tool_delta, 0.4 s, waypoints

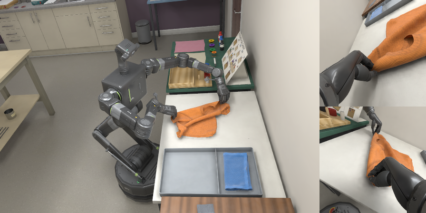R -71 1274 1528, 8 94 34, 100 -8 0, 0, tips 14 42 124, 22 51 126, 2 48 126, -13 47 122, -28 49 109. L 299 1275 1616, -5 99 -12, -29 10 95, 0, tips 15 -39 125, 22 -51 126, 5 -49 126, -13 -47 121, -27 -49 110. Base. Camera 1305, -8 61 79, 99 13 0

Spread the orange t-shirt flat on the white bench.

R499500500t505531483i498480491m503491494r500501500l500500500 L500498499t504464481i497520490m500512493r500500500l500500500 B500500500
